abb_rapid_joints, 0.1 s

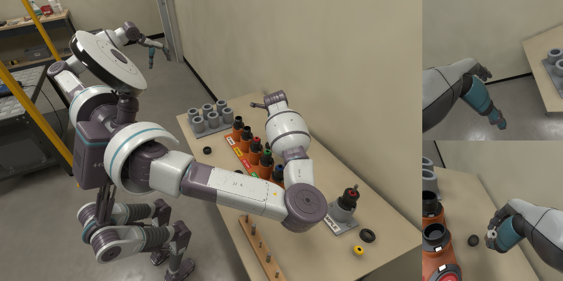R joints 98 61 -64 115 63 -68 34, 731 -238 163, 0 0 -100, 94 34 1, 23, tips 22 34 153, 34 78 154, 9 78 155. L joints 95 96 -46 110 89 -70 16, 603 587 330, 0 0 -100, -100 0 0, 119, tips 22 14 152, 30 -130 154, 6 -130 154. Torso joints 386. Camera -47 -740 916, 44 59 -68, 74 -66 -10
T_ROB_R: MoveAbsJ [98.4,61.1,-63.7,115.4,63.1,-68.4,33.6], vmax, fine, tool0;
T_ROB_R: g_MoveTo 23.3;
T_ROB_R: Set_thumb [21.7,34.4,153.3];
T_ROB_R: Set_index [33.5,77.7,154.3];
T_ROB_R: Set_middle [8.6,78.4,154.7];
T_ROB_L: MoveAbsJ [94.8,96.1,-46.4,109.8,88.6,-70.0,16.3], vmax, fine, tool0;
T_ROB_L: g_MoveTo 119.0;
T_ROB_L: Set_thumb [21.6,13.5,151.9];
T_ROB_L: Set_index [29.9,-129.7,153.6];
T_ROB_L: Set_middle [5.8,-130.2,154.5];
Set_torso [385.8];

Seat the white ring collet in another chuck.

T_ROB_R: MoveAbsJ [100.5,57.3,-64.1,118.5,61.6,-73.2,39.2], vmax, fine, tool0;
T_ROB_R: g_MoveTo 8.3;
T_ROB_R: Set_thumb [21.9,45.8,150.4];
T_ROB_R: Set_index [32.6,71.8,152.7];
T_ROB_R: Set_middle [8.4,72.4,152.6];
T_ROB_L: MoveAbsJ [94.8,96.2,-46.5,109.8,88.7,-69.9,16.3], vmax, fine, tool0;
